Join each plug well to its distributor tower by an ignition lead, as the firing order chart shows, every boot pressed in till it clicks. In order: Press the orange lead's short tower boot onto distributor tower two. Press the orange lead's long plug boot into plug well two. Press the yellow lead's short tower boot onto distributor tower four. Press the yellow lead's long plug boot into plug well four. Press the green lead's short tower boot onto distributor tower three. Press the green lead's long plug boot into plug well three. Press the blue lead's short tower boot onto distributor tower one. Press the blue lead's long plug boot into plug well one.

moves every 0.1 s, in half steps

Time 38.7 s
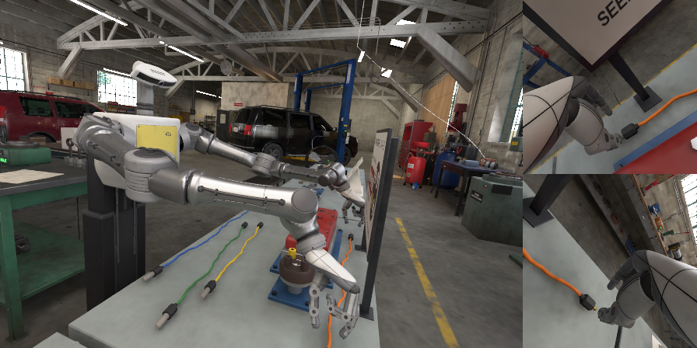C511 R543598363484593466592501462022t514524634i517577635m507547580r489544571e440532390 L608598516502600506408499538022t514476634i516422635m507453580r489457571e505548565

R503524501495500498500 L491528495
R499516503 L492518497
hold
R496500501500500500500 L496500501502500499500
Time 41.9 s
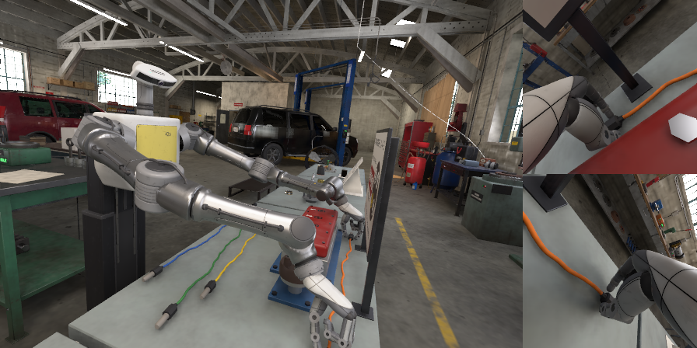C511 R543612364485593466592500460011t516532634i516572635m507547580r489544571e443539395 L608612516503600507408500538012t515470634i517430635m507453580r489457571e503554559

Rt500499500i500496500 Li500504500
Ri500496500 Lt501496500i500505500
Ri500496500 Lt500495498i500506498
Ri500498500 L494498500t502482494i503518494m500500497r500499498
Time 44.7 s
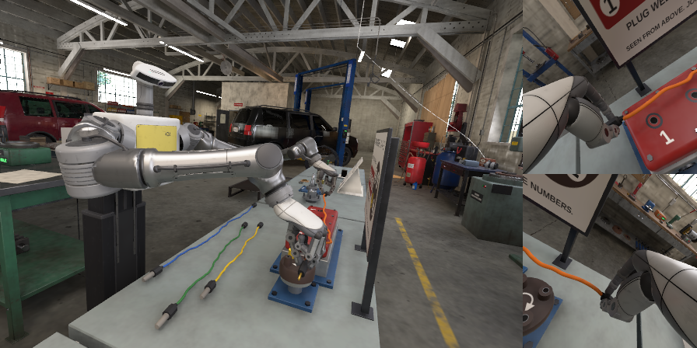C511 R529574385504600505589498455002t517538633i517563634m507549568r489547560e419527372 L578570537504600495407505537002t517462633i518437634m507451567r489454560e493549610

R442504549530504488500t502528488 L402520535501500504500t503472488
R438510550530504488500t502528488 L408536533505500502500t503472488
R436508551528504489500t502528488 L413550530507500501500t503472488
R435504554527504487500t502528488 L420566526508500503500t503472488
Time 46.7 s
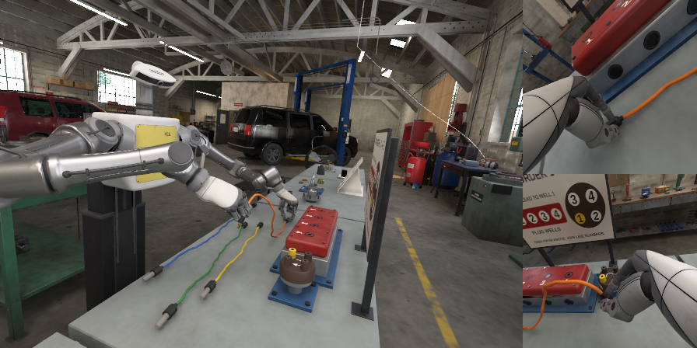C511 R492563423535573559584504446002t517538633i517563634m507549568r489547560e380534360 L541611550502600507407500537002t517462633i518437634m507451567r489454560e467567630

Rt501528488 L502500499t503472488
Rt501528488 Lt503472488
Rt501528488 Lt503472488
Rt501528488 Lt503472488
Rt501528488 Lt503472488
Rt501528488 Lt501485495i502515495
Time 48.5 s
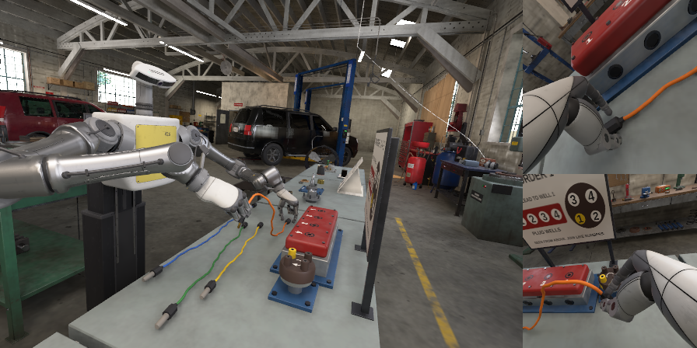C511 R492563423535573559584504446002t517538633i517563634m507549568r489547560e380534360 L542611550502600507407500537023t514476634i516422636m507452577r489457570e467567630

Rt501528488 Lm500500502
Rt501528488
Rt501528488
R509502496503502497500t501528488 L498490501m500501501
R530508488507508491500t501528488 L498476501
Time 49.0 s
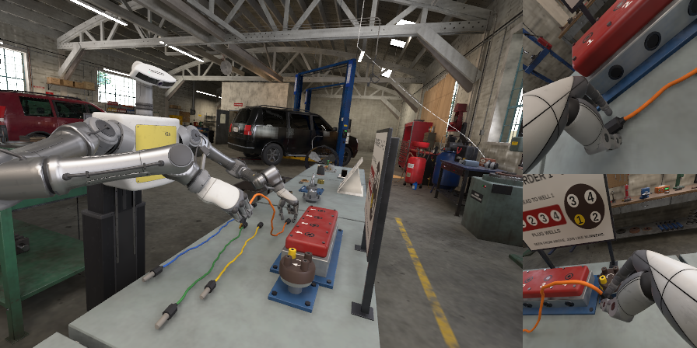C511 R494563422537571560583503445002t517538633i517563634m507549568r489547560e380534360 L541610550502600507407500537023t514476634i516422636m507453580r489457571e467567630

R551516476514514486500t501528488 L498456494497502499500
R570518466521516483500t501528488 L497434486492504501500
R579516460522518480500t501528488 L494424468486508503500
R574514460521522477500t500528488 L490426444478514504500
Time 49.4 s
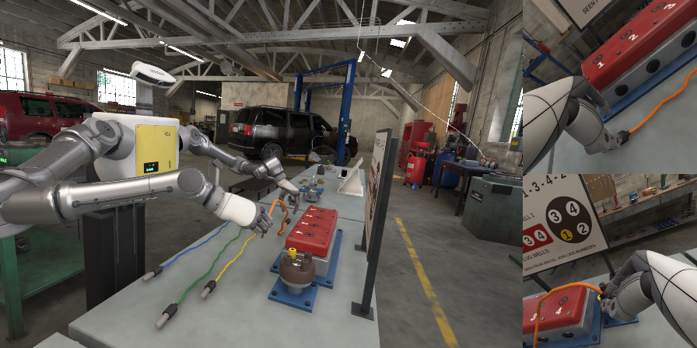C511 R510566415552556564577502436002t517538633i517563634m507549568r489547560e385545362 L541596544502600499409502541022t514476634i516422636m507453580r489457571e470562631

R566512465520522475500t500528487 L488428427474518506500
R555514471518522475500t500528487 L488430421474516506500
R543516483515520479500t500528488 L489434423476514505500
R532520498509514486500t500528488 L490436431478512504500
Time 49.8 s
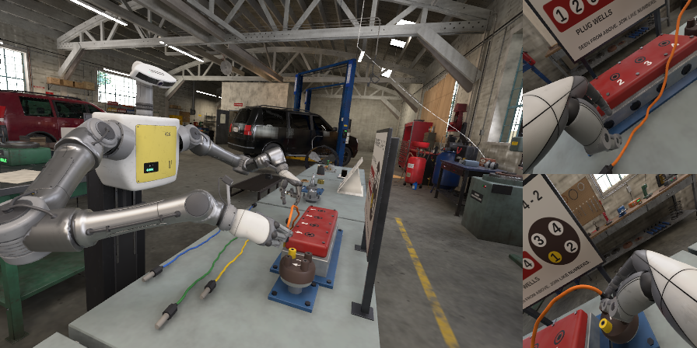C511 R522569410568539562567500426002t517538633i517563634m507549568r489547560e389560368 L539582526497598481414507550022t514476634i516422636m507453580r489457571e477560625

R523520508505510491500t500528488 L491442445482512503500
R513514510t500528487 L492450458484510502500
R505508507t500528487 L494464474490506502500
Rt500529487
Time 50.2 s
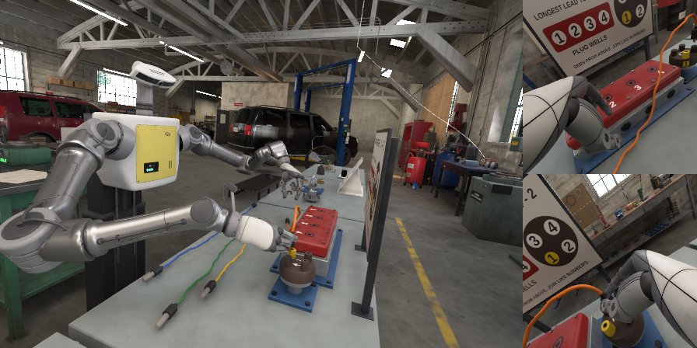C511 R525572412571537560565499424003t516537633i517564634m507549568r489547560e391567373 L538572518494596473417510555022t514476634i516422636m507453580r489457571e481559621

R499498503t501529487 L497496499498500501500
Rt501530487
Rt501530487
Rt501530487
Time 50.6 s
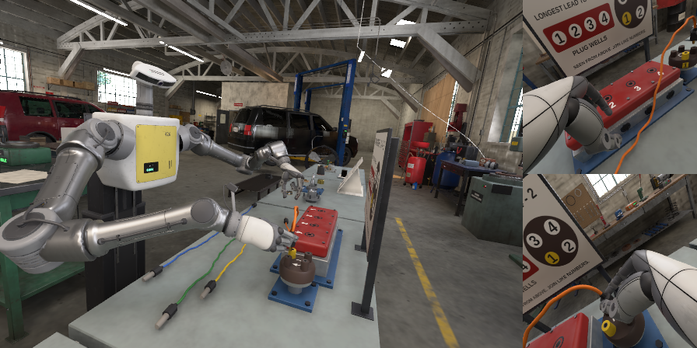C511 R525572412571537560565499424005t516536633i517565635m507549568r489547560e391567373 L538573518493596472417510555022t514476634i516422636m507453580r489457571e481559620

Rt501531487
Rt501531487
Rt501531487
Rt501532486
Rt501533486
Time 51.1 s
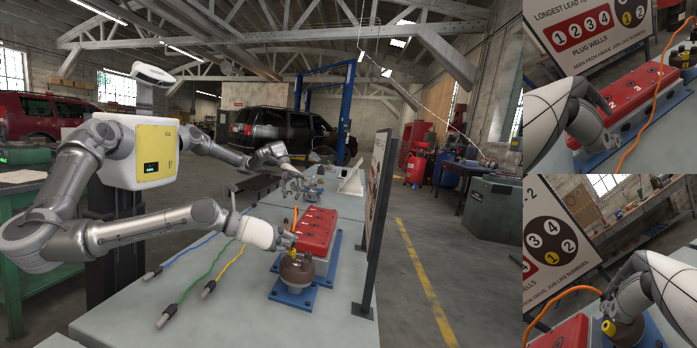C511 R525572412571537560565499424007t516534634i517566635m507549568r489547560e391567373 L538573518493596472417510555022t514476634i516422636m507453580r489457571e481559620

Rt501533486
Rt501533486
Rt501533486
Rt501533486
Rt501533486
R496500500504500499500t501533486
R494504496506500498500t501533486
R494506496507500497500t501533486
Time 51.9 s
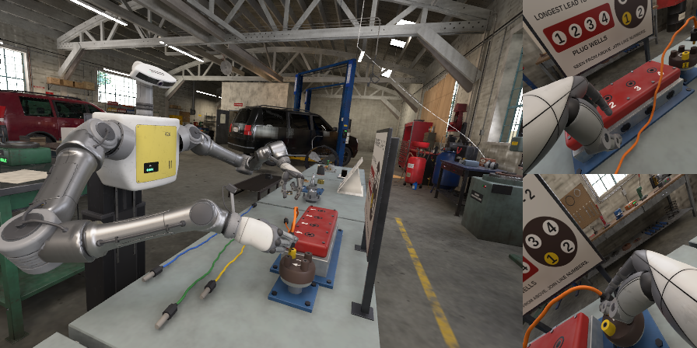C511 R525573411571535561565500424007t516534634i517566635m507549568r489547560e391568373 L538573518493596472417510555022t514476634i516422636m507453580r489457571e481559620

R492504497507500495500t501533486
R492504497507500495500t501533486
R494506496507500497500t501533486
R495506498t501533486
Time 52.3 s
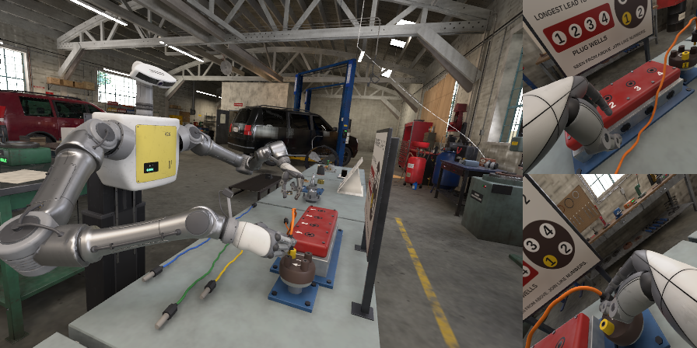C511 R524574410572530562565503424007t516534634i517566635m507549568r489547560e389569373 L537573518493596472417510555022t514476634i516422636m507453580r489457571e481559620

R496508501t501533486
R498510501t501533486
R498510501t501533486
R498510501t501533486
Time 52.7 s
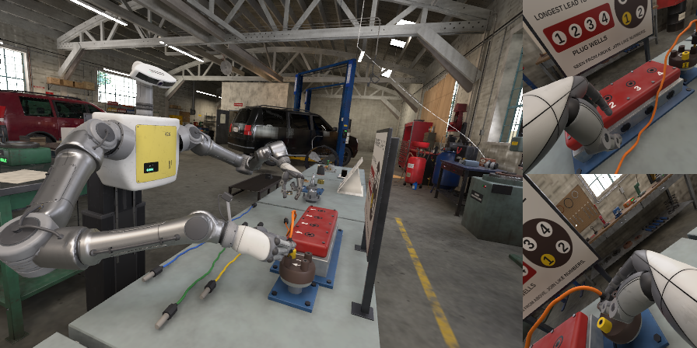C511 R524576410572530563565503424007t516534634i517566635m507549568r489547560e388570374 L538573518493596472417510555022t514476634i516422636m507453580r489457571e481559620

R498510501t501533486
R498510501t501533486
R496512501t501533486
R498516501500500500500t501533486
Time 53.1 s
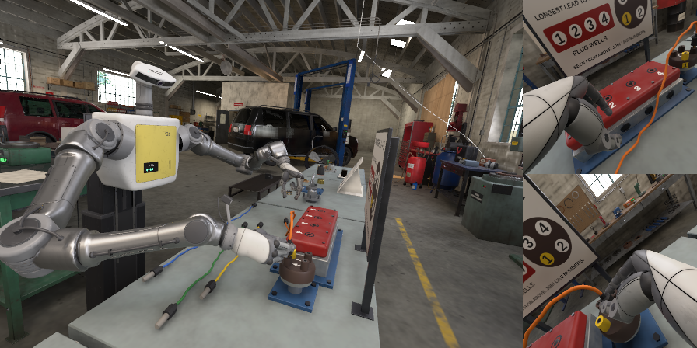C511 R524578410572529563565503424007t516534634i517566635m507549568r489547560e388571374 L537572518493596472417510555022t514476634i516422636m507453580r489457571e481559620

R498518501t501533486
R498516501t501533486
R498520501t501533486
R499522503t501533486
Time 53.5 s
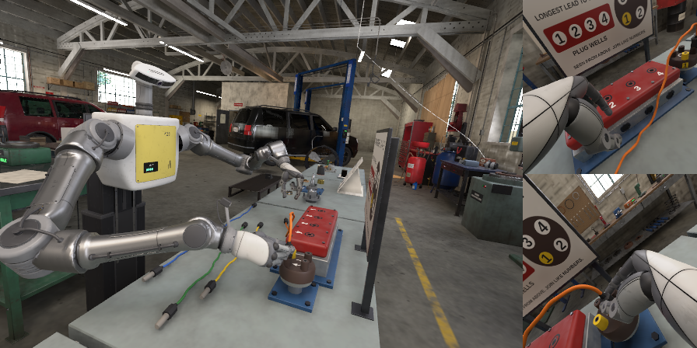C511 R524579410573528563565502424007t516534634i517566635m507549568r489547560e387572375 L537572518493596472417510555022t514476634i516422636m507453580r489457571e481559620

R501526502t504533486
R500530500t504533486
R500532500t504533486
R498532501t504533486
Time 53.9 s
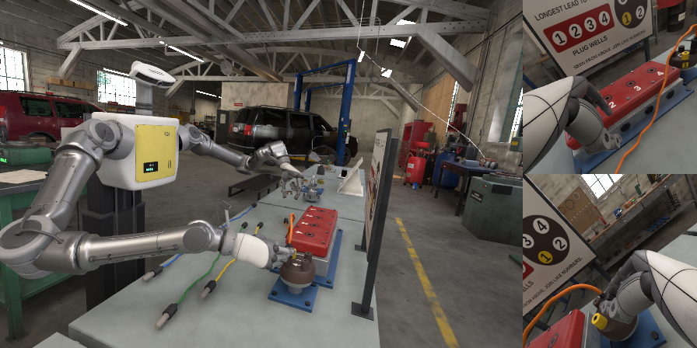C511 R524581410573528563565502424006t516535634i517566635m507549568r489547560e388573375 L537572518493596472417510555022t514476634i516422636m507453580r489457571e481559620

R498536501t504533486
R501502497500500500500t504532486
R500500500499500503500t504532486
Rt504533486
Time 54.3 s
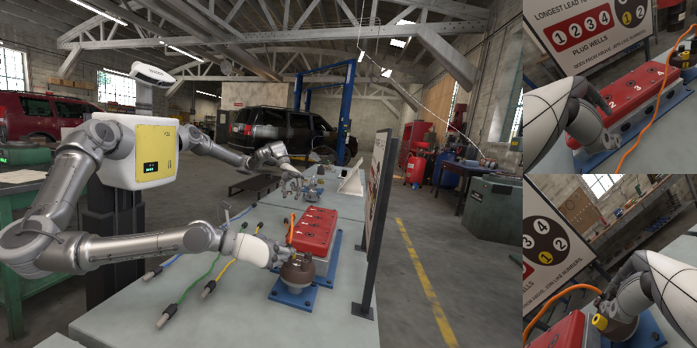C511 R524580410573528563565502424007t516534634i517566635m507548568r489547560e388573375 L538573518493596472417510555022t514476634i516422636m507453580r489457571e481559620

Rt504533486i506470486
Rt504533486
Rt504533486
Rt504533486
R498498501500500500500t504533486
Rt504533486
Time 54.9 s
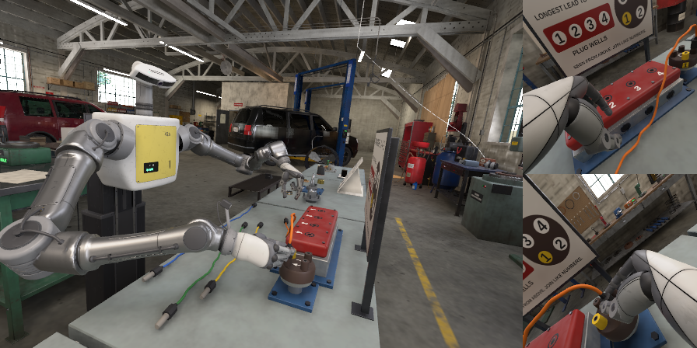C511 R524580410573528563565502424007t516534634i517566635m507548568r489547560e387572375 L538573518493596472417510555022t514476634i516422636m507453580r489457571e481559620

Rt504533486
Rt504533486
Rt504533486
R498500501t502519494i503482494
R498502501501500502500t500502500i500498500
R498504501t500499500i500501500
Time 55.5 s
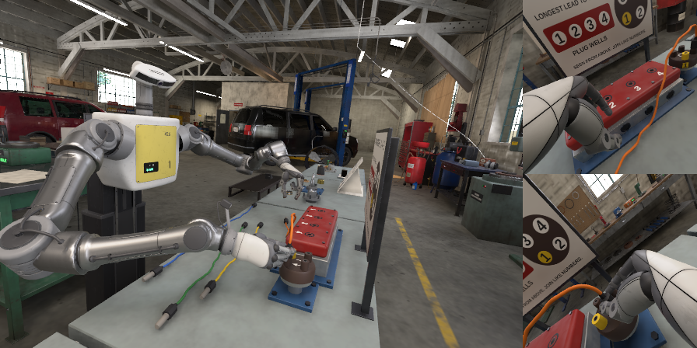C511 R524580410572529563565502424009t516533634i517567636m507548568r489547560e387572375 L537572518493596472417510555022t514476634i516422636m507453580r489457571e481559620

R498504501499500503500
Rt500500499i500500499
Rt500500499i500500499
Rt500496500i500504500
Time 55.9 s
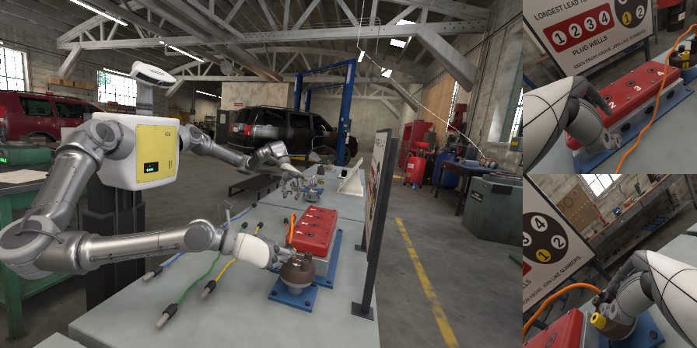C511 R524581410572530563565503424011t515531634i517569635m507548568r489547560e388572375 L538573518493596472417510555022t514476634i516422636m507453580r489457571e481559620

Rt499492500i500509500m500499505r500498505
Rt499492500i500509500m500499506r500497507
Rt499495500i499505500m500500506r500497507
Rt500499500m500500507r500499505
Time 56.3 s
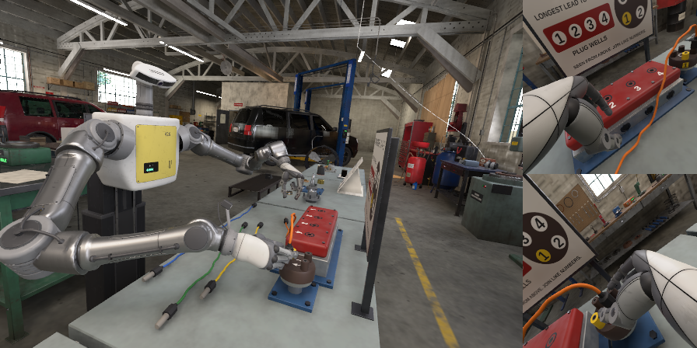C511 R524581410572530563565503424023t514523634i516578635m507548574r489544568e388572375 L538573518493596472417510555022t514476634i516422636m507453580r489457571e481559620

Rr500500504
Rm499500502
Rm499500502
hold
Ri500499500m500500502
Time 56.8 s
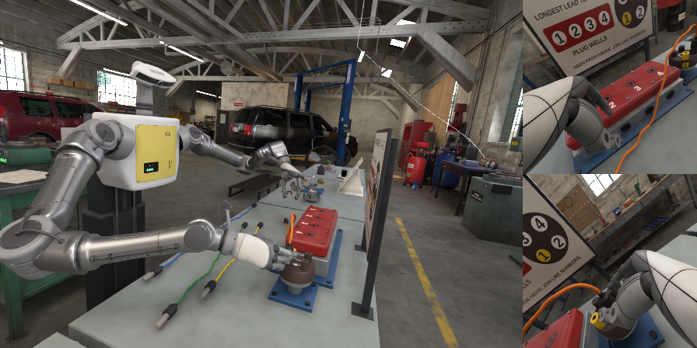C511 R524581410572530563565503424023t514524634i516578635m506547580r489544571e388572375 L538573518493596472417510555022t514476634i516422636m507453580r489457571e481559620

R496496500 L498502505504498499500
R490494497 L499512513512494497500
R484490491 L498522522520490496500
R479488485 L499530530526486496500
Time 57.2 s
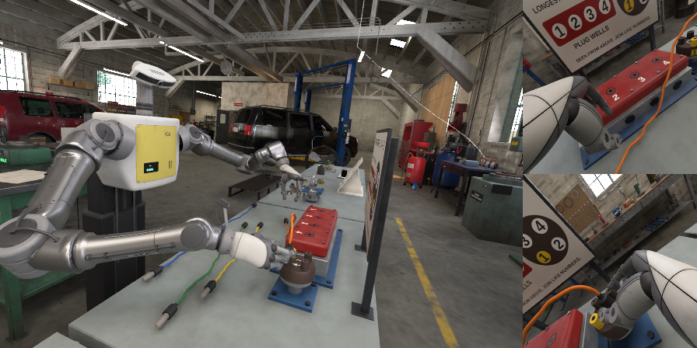C511 R522580409572530563565503424022t514524634i516578635m507547580r489544571e386571374 L538576522496598482414506551022t514476634i516422636m507453580r489457571e481558620

R474484483 L500536537531484496500
R466480479498500501500 L500540539533484497500
R458476476497498503500 L500542539533484497500
R451470479494498507500 L502540538533484497500
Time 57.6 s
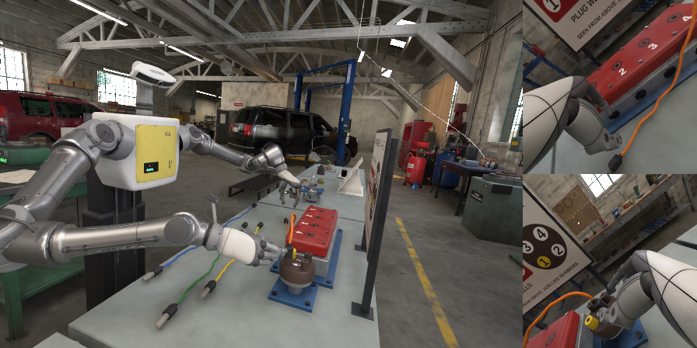C511 R514576404571532562565503424022t514524634i516578635m507547580r489544571e379565369 L538586531499600506408497540022t514476634i516422636m507453580r489457571e483557619

R450466488491498510500 L502538538533484496500
R456466503488498513500 L504536537532484494500
R465472520484496515500 L504534537531484492500
R470482538484492515500 L502536538530484490500
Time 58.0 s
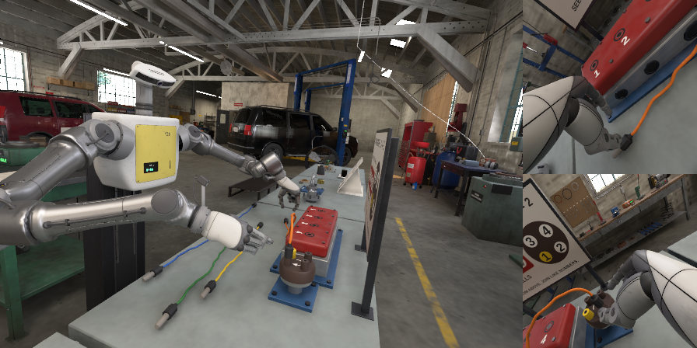C511 R505570405566545560566501425022t514524634i516578635m507547580r489544571e374555364 L540593540501596529404493527022t514476634i516422636m507453580r489457571e485558616

R473486545484488513500 L500536539532484487500
R476486537484488509500 L500534539531484486500
R477484529487488505500 L499526530529484486500
R476482520490490506500 L497518519526486490500
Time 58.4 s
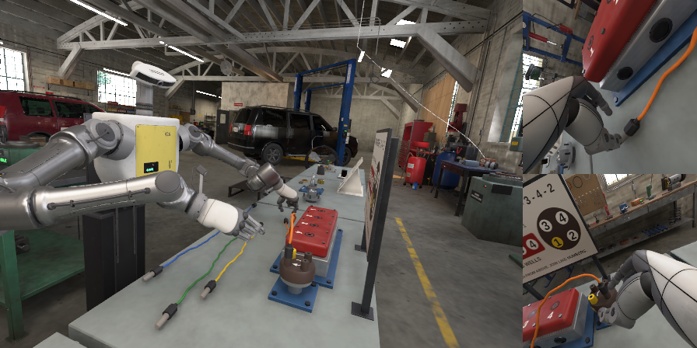C511 R500568412559555559572498431022t514524634i516578635m507547580r489544571e374548362 L540600548505587549401498514022t514476634i516422636m507453580r489457571e485561613

R475480514490492506500 L497512508520488492500
R477482512491494506500 L497514503513492495500
R480488508493496505500 L497512503507496497500
R489492504
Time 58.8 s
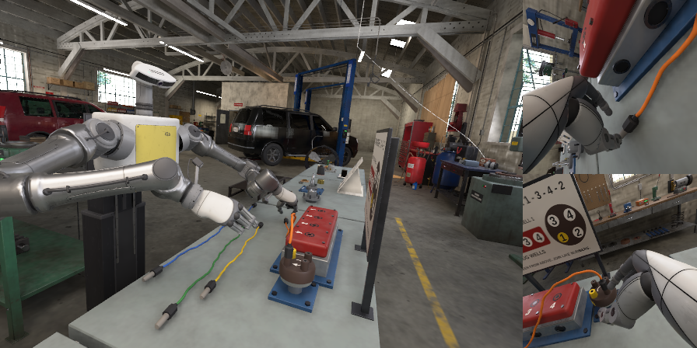C511 R495565414554561558575497433022t514524634i516578635m507547580r489544571e372542361 L540603549505582557400500509022t514476634i516422636m507453580r489457571e487564608

L498500501
hold
hold
hold
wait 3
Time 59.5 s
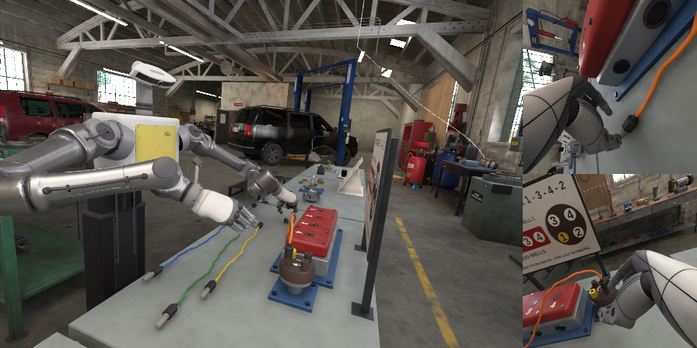C511 R495565414554561558575497434022t514524634i516578635m507547580r489544571e372542360 L540603549505582557400500509022t514476634i516422636m507453580r489457571e487564608

L499514503
L499532503
L498538501
L496534501e497508497
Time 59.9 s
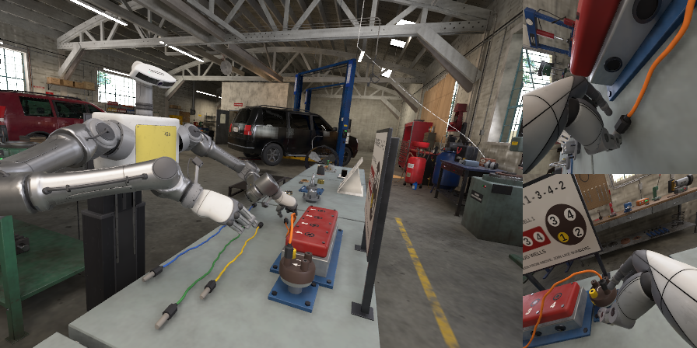C511 R495565414554561558575497434022t514524634i516578635m507547580r489544571e372542360 L540608549505582557400500509022t514476634i516422636m507453580r489457571e486566608

L496528501500502500500
L498522501
L499512503
hold
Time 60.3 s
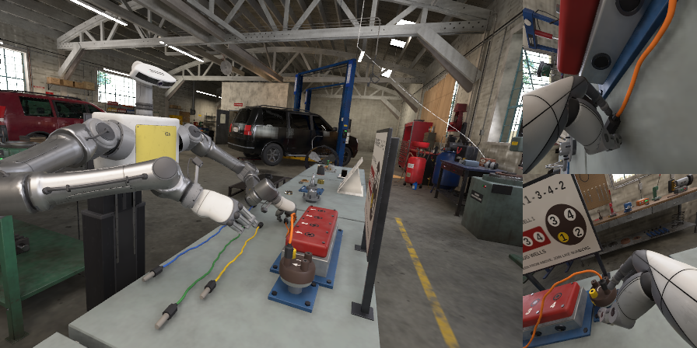C511 R495565414554561558575497434022t514524634i516578635m507547580r489544571e372542360 L540613549506582557400500510022t514476634i516422636m507453580r489457571e485567608

hold
hold
Lt500497500i500504500
Lt501496500i500506500
Li500506500
